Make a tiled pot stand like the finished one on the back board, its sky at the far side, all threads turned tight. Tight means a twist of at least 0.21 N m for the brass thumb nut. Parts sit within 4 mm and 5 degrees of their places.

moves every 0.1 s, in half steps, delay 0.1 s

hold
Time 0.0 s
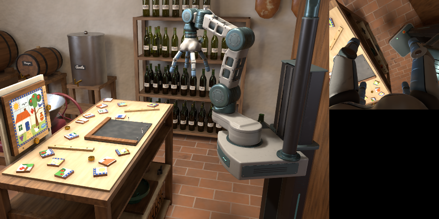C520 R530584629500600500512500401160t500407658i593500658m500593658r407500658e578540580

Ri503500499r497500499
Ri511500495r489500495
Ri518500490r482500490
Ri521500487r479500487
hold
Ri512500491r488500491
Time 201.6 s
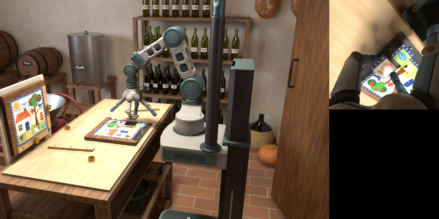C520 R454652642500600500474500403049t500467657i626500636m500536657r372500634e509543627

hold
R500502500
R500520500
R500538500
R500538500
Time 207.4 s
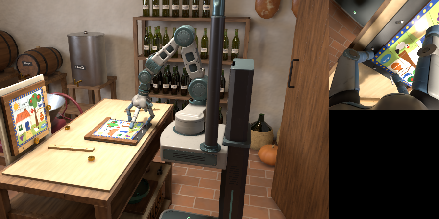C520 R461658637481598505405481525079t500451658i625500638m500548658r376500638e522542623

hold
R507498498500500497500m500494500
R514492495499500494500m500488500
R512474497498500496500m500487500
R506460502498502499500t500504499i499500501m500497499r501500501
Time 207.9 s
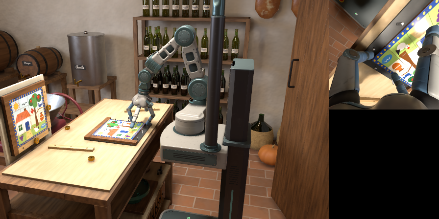C520 R462657636483598505405482525073t500451658i625500638m500543658r376500638e523541622

R500466526500514497500t500512498i497500503m500492497r503500503
R497482553499528494500t500510500i499500500m500497500r500500499
R496494583496544492500t500507501m500500501r499500499
R496498606495556494500t500503499i499500500m500492498r501500500
R496500619495564494500t500503500i501500499m500499500r500500499
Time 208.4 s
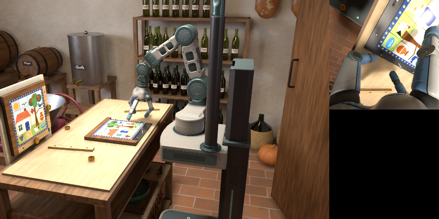C520 R463650649489599506413487548053t500462657i623500639m500535657r376500638e524541624

R494500625496566492500t500504499i499500500m500494498r501500500
R494500628493568492500t500509498i495500504m500488496r503500503
R496502626492566494500t500500501i501500499m500499500r499500500e457534568
R499504616494560495500t500504499i499500501m500495499r500500501e464538566
R498506600495554496500t500497502i503500497m500509503r498500498e469536559
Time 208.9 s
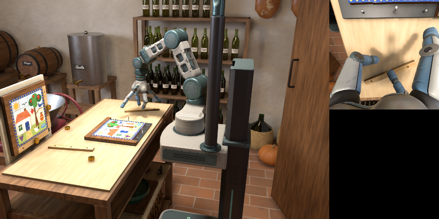C520 R462651683498600503456497590039t500468656i621500640m500526655r378500640e512547640

R497508576497540498500
R498508552498528499500
R500504526500514500500i501500500
R498500509502504501500i500500501
Ri501500500
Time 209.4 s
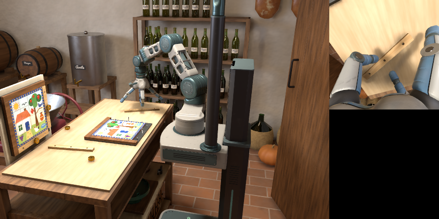C520 R462652697501600499482501598048t500467658i624500638m500533657r376500639e506554651

hold
R501504498t500505500m500496501
R501528498m500496500
R501552498t500505500m500495500
R500552500t500505500m500495500
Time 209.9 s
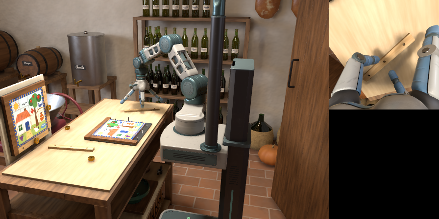C520 R462656697500600500482500598040t500471658i625500638m500530657r376500638e506555652

R500534500t500505500m500495500
R501516498t500505500m500495500
R500508500t500505500m500495500
R500504500t500505500m500495500
Rt500505500m500495500
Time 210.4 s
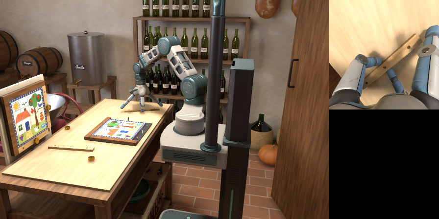C520 R462662697500600500482500598026t500478658i625500638m500523658r376500638e503558654

Rt500505500m500495500
Rt500503498i499500501m500495498
Rt500508495i497500503m500487493r502500502
Rt500513492i493500506m500479488r506500505
Rt500514493i493500506m500478488r507500506
Ri493500506r507500506
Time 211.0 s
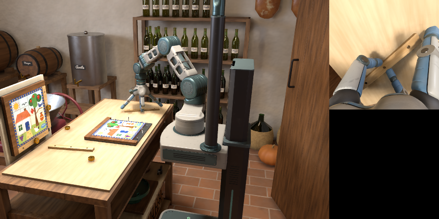C520 R461663697500600500482500598020t500481656i622500640m500520657r378500640e504558654

Ri493500505r507500505
Ri493500505r507500505
Rt500512495i503500497r497500497
Ri504500497m500482490r496500497
Ri504500496r496500496
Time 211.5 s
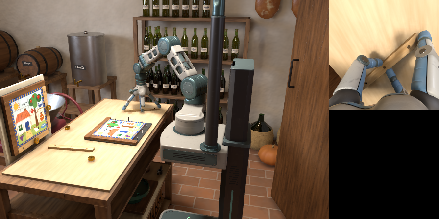C520 R462663697500600501482499598020t500482657i613500647m500520657r387500647e504558654

Rt500512494i505500496r495500495
Ri505500495r494500495
Ri507500494r492500493
Ri506500494
hold
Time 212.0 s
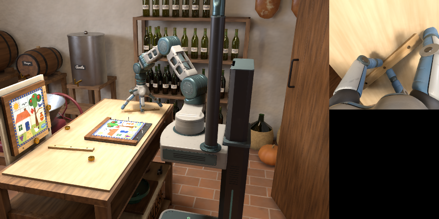C520 R462663697500600500482500598020t500482656i621500640m500521657r378500639e503558654

hold
hold
R500480500
R498456496500502500500
R493440479500506500500
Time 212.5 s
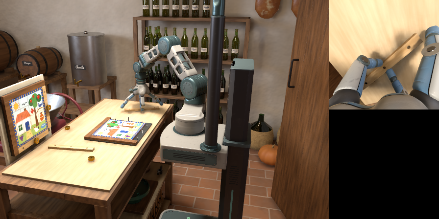C520 R461660697500600500482500598020t500482656i623500638m500521657r375500636e504557653

R486442456500510500500
R477464432500516500500
R472488412498520499500e503482457
R469498403498524499500
R470500398498526499500
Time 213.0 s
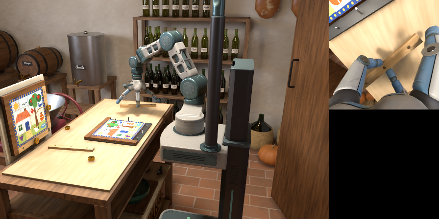C520 R456651681500600500496500600020t500482656i623500638m500521657r375500636e506550644

R469500397499524502500
R467500399499524502500
R470502408500522500500
R474504419498520499500
R480504438497514500500
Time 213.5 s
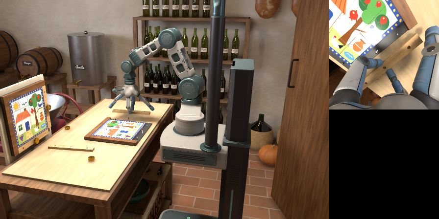C520 R448651655500600501518499598020t500482656i623500638m500521657r375500636e504546633

R488502457497510500500
R494500478
hold
hold
hold
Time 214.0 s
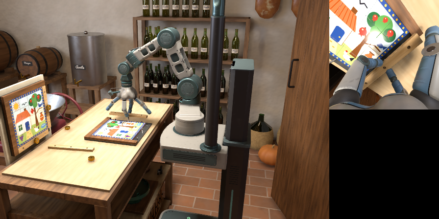C520 R446651647500600500525500597020t500482656i623500638m500521657r375500636e503545630

R499502502
R500504503
R502508501
R500514500
R498518499
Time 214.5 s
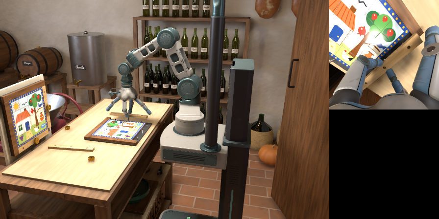C520 R446652648500600499525501597020t500482656i623500638m500521657r375500636e502545630

R500520500
R500518500
R500518500
R500514500
hold
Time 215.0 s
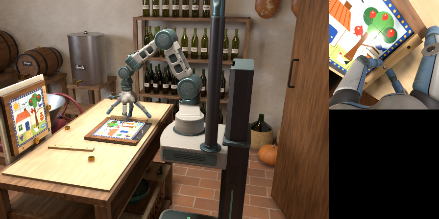C520 R446657648500600499525501597020t500482656i623500638m500521657r375500636e499547631

R500502500
hold
hold
R500500500t500506497i501500499m500490495
Rt500499500i501500500m500499500
R500498500t500498500i501500500m500502500
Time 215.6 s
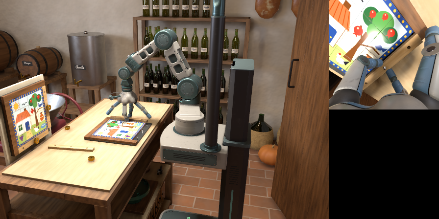C520 R446658648500600499525501597020t500482656i623500638m500521657r375500636e499547631

R500494500t500496500i499500500m500504500
R500484500t500488500i499500500m500510499r500500501
R500476500t500486501m500511500
R500474500i501500500m500508501r501500501
R500478500i500500501r501500501
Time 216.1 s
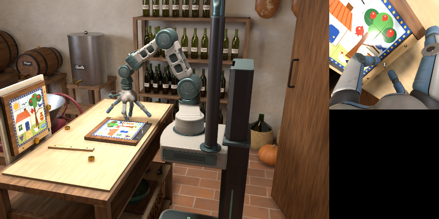C520 R446655648500600500524501597041t500470657i623500638m500530657r374500637e501546630

R500488500t500499500i501500500m500501500r501500501
hold
hold
hold
R485494481
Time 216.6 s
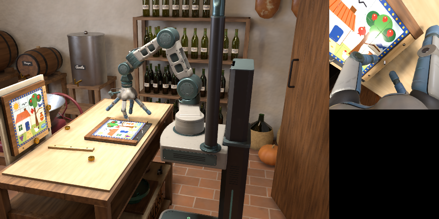C520 R446652648500600500525501597049t500466657i624500638m500534657r376500638e502545630

R468490457e487506487
R449492432501498498500
R440496418500496500500
R427500408500496500500
R425502404500496500500
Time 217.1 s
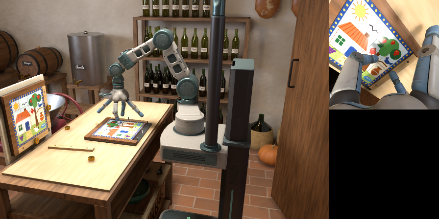C520 R434650633500600500523500597049t500466657i624500638m500534657r376500638e496546626

R427500402
R427500402499496502500
R427500402
R427500402500496500500
R427500402500496500500e437526454
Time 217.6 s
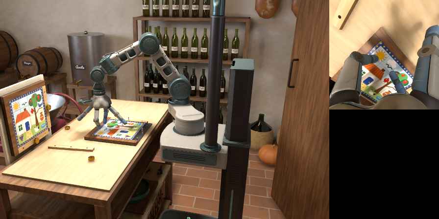C520 R415651606500600500520500598049t500466657i624500638m500534657r376500638e479549616

R427500402500496503500e435532450
R428500403500496503500e435534447
R427500405499496502500
R434504413499496502500
R442506425
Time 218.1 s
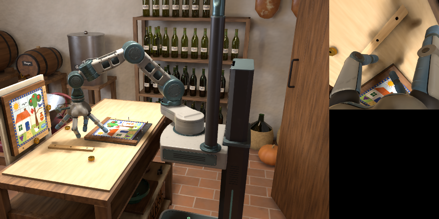C520 R395651581501600500517500599049t500466657i624500638m500534657r376500638e461558602

R457506441
R471506459500498500500
R485504481
hold
R500500500
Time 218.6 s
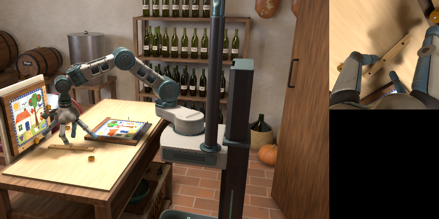C520 R387652569501600500515500599049t500466657i624500638m500534657r376500638e450563593

hold
R500506500t500505500m500496500
R500530500
R498552499t500505500m500496500
R498550499t500505500m500496500
